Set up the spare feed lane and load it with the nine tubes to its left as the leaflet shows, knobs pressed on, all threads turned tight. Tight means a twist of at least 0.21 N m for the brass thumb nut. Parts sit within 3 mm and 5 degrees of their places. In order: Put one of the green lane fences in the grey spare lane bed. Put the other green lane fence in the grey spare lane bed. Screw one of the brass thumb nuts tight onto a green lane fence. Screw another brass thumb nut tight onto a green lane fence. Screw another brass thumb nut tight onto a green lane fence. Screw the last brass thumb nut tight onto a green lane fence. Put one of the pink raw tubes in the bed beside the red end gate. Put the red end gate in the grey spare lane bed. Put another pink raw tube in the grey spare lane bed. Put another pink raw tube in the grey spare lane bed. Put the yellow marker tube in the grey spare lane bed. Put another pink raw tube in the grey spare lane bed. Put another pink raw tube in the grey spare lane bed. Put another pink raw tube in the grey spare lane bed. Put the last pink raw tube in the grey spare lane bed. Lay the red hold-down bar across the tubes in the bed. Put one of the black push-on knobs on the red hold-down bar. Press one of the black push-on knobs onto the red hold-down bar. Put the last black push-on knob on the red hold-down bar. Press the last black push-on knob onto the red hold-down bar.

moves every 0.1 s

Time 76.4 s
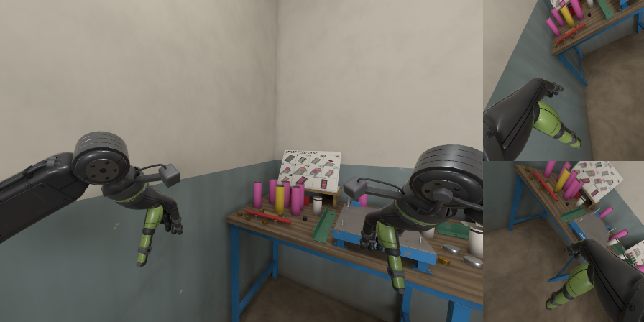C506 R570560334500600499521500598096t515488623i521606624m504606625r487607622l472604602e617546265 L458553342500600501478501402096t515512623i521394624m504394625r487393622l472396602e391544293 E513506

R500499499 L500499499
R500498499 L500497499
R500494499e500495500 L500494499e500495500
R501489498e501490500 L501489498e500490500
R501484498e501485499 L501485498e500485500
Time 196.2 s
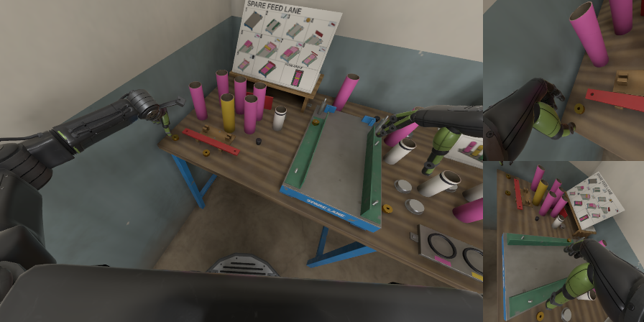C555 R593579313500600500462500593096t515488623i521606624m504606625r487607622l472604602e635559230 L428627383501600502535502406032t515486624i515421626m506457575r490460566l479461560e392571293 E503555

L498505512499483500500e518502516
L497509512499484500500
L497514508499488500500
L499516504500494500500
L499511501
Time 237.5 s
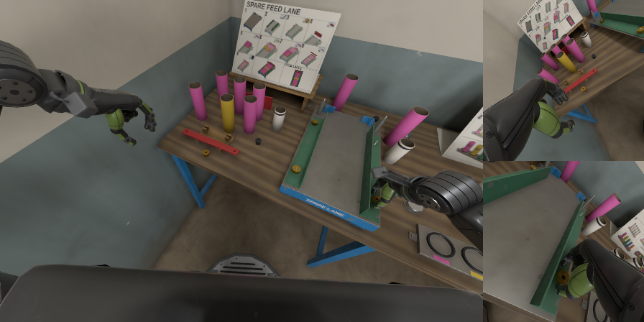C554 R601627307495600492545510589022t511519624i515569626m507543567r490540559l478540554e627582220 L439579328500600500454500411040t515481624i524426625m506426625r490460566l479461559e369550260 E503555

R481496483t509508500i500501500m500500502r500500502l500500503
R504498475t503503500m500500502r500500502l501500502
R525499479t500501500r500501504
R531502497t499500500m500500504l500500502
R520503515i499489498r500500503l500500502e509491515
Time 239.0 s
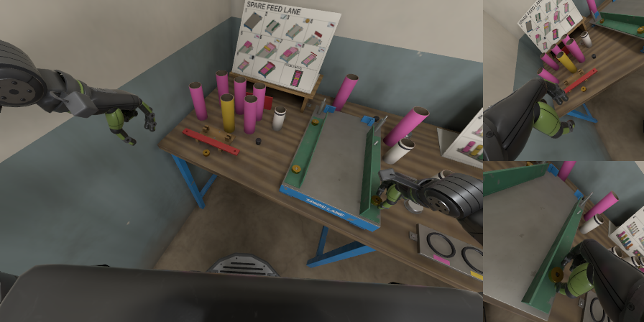C554 R605628306495600491546510588023t508518624i515569625m506543574r490540565l479539559e628578218 L439579328500600500454500411040t515481624i524426625m506426625r490460566l479461559e369550260 E503555

R471497501t505503500i500501500e504496516
R481496483t508509499e496505488
R504498474t502504500
R525499479t500501500
R531502497
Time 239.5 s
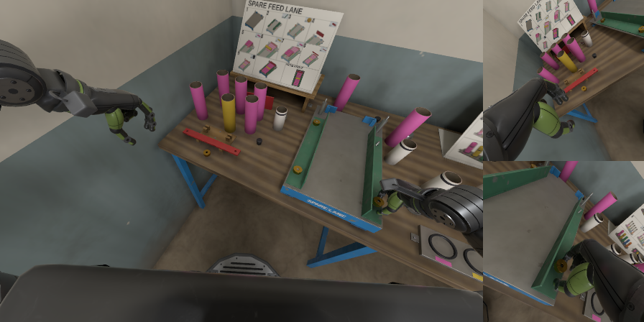C555 R606627299495600492546509588020t515524624i515575626m506543574r490540566l479539560e626580210 L439579328500600500453500411040t515481624i524426625m506426625r490460566l479461559e370550260 E503555

R519503515i500489499
R495501525i500496500
R474499520i500499500
R471497501e507488517
R481496483t507509500e497502489
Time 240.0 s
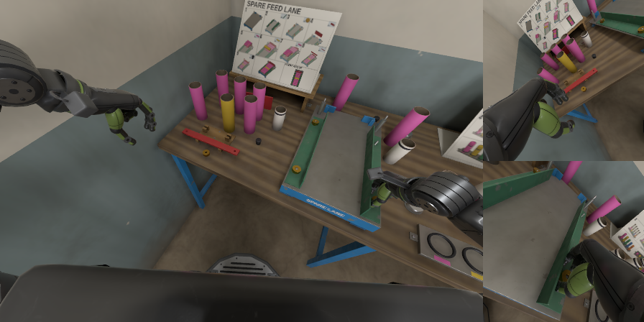C555 R599627305496600492546509588018t514523625i515569625m506543574r490540566l479539560e631575221 L439580328500600500453500411040t515481624i524426625m506426625r490460566l479461559e370550260 E503555

R504498475t502503500
R526499479
R532501496t500499500
R519503515i499490499
R494501525i500497500
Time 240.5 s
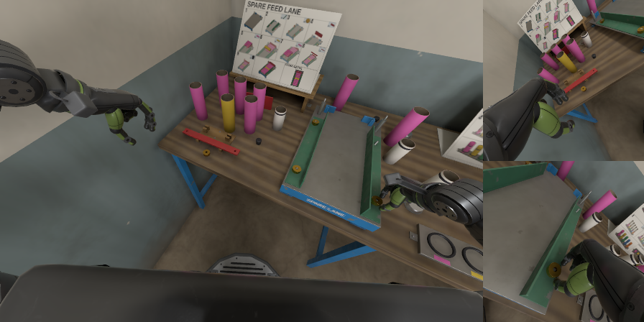C554 R608628304495600492546510588018t514523625i515569625m506543574r490540566l479539560e627578214 L439579328500600500454500411040t515481624i524426625m506426625r490460566l479461559e370550261 E503555

R474499520e517475540
R471497501
R481496483t506509499
R504498475t501504500i500501500
R526499479t500501500
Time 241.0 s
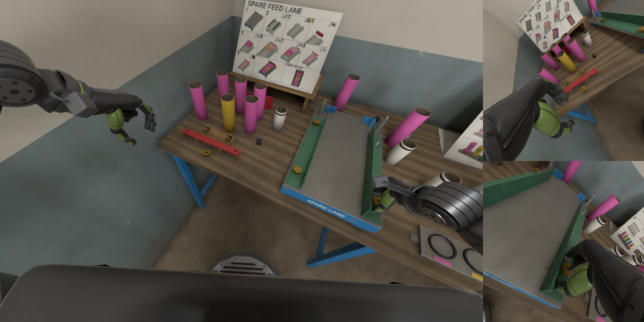C555 R602627300495600493545509589021t516525624i516578627m506543574r490540566l479539560e629576215 L439580328500600500453500411040t515481624i524426625m506426625r490460566l479461559e370550259 E503555

R532502496i499497499
R519503515i499490499
R495501525e516481536
R475499521i500499500e517473542
R471497502e508485520
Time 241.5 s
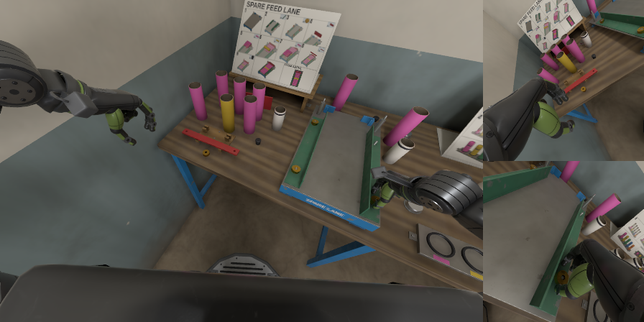C554 R601628307495600492545510589023t512518625i515569625m506543574r490540566l479539560e631571222 L439579328500600500454500411040t515481624i524426625m506426625r490460566l479461559e369550260 E503555

R479496484t508509500
R502498475
R525499478t500501500
R531501494
R521503513t499499500i499490499
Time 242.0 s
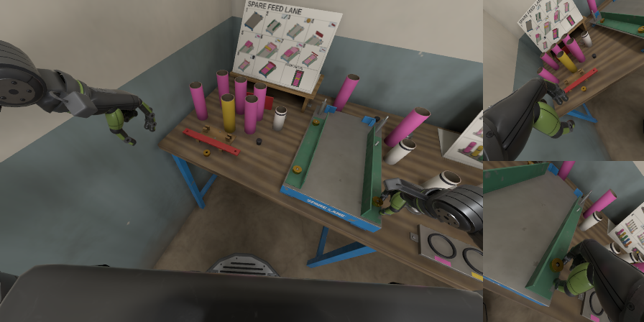C554 R608627301495600492546509588017t515524625i515571626m506543574r490540566l479539560e627577211 L439579328500600500453500411040t515481624i524426625m506426625r490460566l479461559e370550260 E503555

R498501525
R475500523i500499500e518470546
R470497504e510480524
R479496484t508510499i500501500
R500498475t503505499
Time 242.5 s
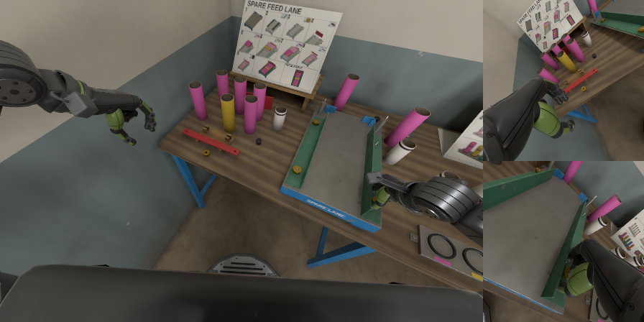C555 R599627302495600492546510588017t516524624i515570626m506543574r490540566l479539560e632570221 L439580328500600500453500411040t515481624i524426625m506426625r490460566l479461559e370550259 E503555

R523498477t500501500
R531501493
R523503512i499490498
R499501525i500495499
R476500523i500499500e519466547
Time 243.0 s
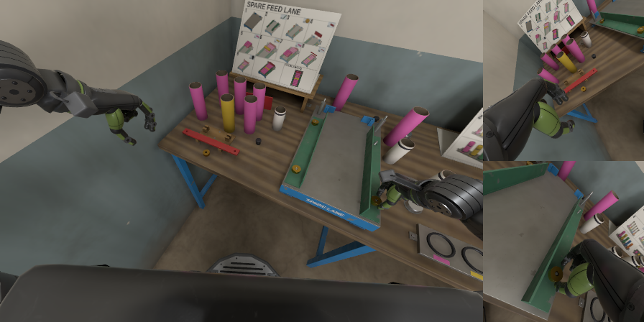C554 R605628306495600491546510588023t508518625i515569625m506543574r490540566l479539560e630572218 L439579328500600500454500411040t515481624i524426625m506426625r490460566l479461559e369550261 E503555

R471497505e510479526
R478496485t508509499e497506493
R499498475t503505499
R523499476t501501500
R531501492
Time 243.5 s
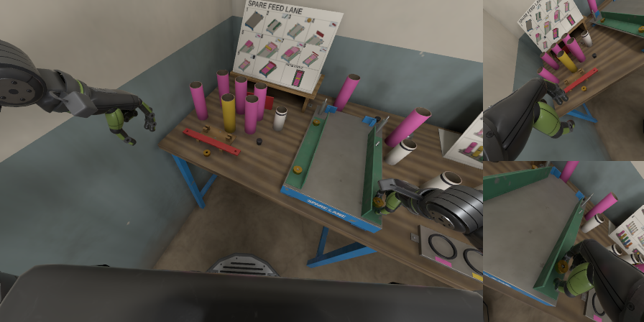C555 R605627299495600492546509588020t516525624i515577626m506543574r490540566l479539560e629574212 L439580328500600500453500411040t515481624i524426625m506426625r490460566l479461559e370550259 E503555

R524503511t499499500i499490499
R513501518i500495499
Ri500499500
R500499502
hold
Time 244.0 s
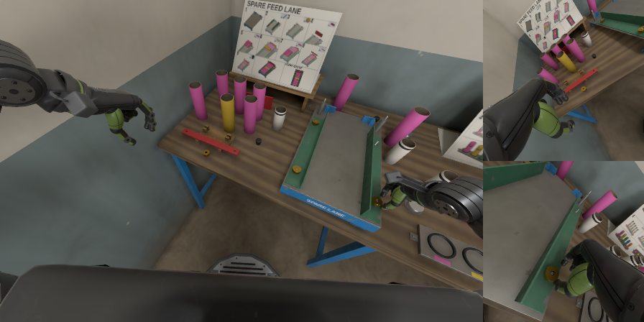C554 R610628304495600492546510588018t514523624i515570625m506543574r490540566l479539560e630573215 L439579328500600500453500411040t515481624i524426625m506426625r490460566l479461559e370550260 E503555

R499499499t501501500
R486499506e508486518
R471499514e516467540
R469498504t505503500e510479526
R478496486t509509500
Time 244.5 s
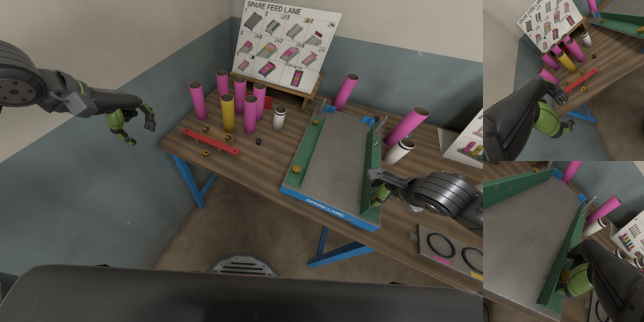C554 R600628307495600492546509589021t513521624i515570626m506543574r490540566l479539560e633565225 L439579328500600500454500411040t515481624i524426625m506426625r490460566l479461559e370550260 E503555

R500497476t503504500
R523498477t500501500
R531501492
R523503512t499499500i499490499
R499501525t499499500e516478536
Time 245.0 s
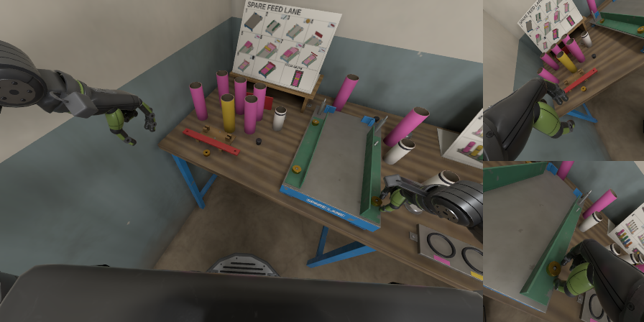C554 R608628302495600492546509588017t516525624i515570626m506543574r490540566l479539560e629574214 L439579328500600500453500411040t515481624i524426625m506426625r490460566l479461559e370550261 E503555

R476500524i500499500
R470498505
R478496485t508509500
R500497475
R523498477t501501500
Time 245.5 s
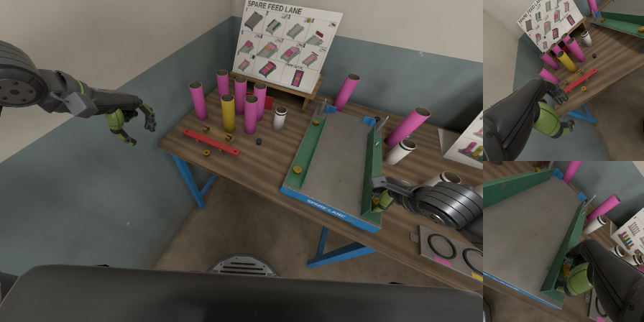C555 R600627301495600492546509589018t516524625i516571626m506543574r490540566l479539560e631571217 L439580328500600499453500411040t515481624i524426625m506426625r490460566l479461559e370550259 E503555

R531501492t499500500
R523503512t499499500i499490498e505492510
R499502525i500495499e516478536
R476500524i500499500e518465550
R471497505e509479527
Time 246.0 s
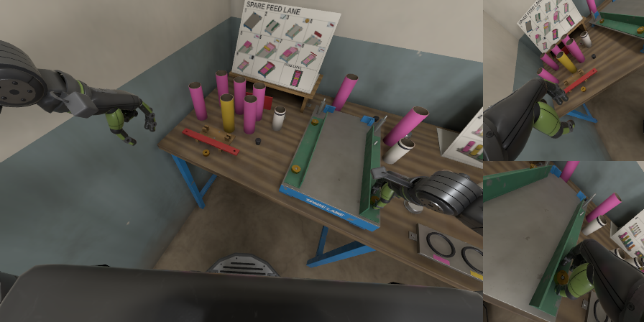C554 R602628307495600492545510589024t511517625i515569625m506543574r490540566l479539560e633566224 L439579328500600500454500411040t515481624i524426625m506426625r490460566l479461559e369550260 E503555

R478496485t508509499i500501500
R499498475t503505499
R523498476t501501500
R531501492
R523503512t499499500i499489499
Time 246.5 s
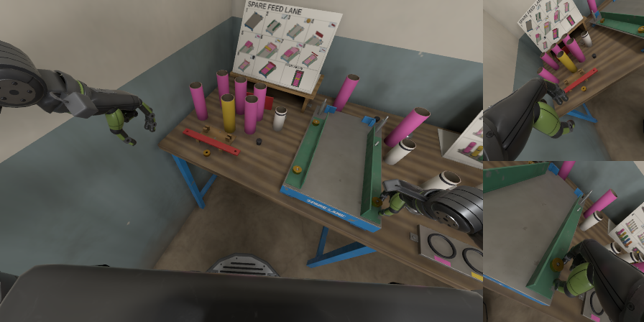C554 R607628300495600492546509588018t516524624i515572625m506543574r490540566l479539560e628574211 L439580328500600500453500411040t515481624i524426625m506426625r490460566l479461559e370550260 E503555

R499501525t499500500e516478536
R476500524i500499500e519462550
R471498505
R479495485t508509500
R499498475t503505500
